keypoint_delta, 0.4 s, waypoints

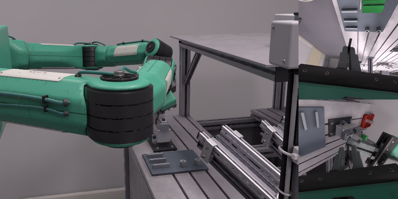R 27 293 1067, 3 64 77, -47 -67 58, 16. L 23 313 1098, -3 77 -63, 100 0 -5, 4. Base. Camera 473, 0 25 97, 100 1 0

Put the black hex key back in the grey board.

R499490488503503496498496502 L500501501495498498504498498 B500500500
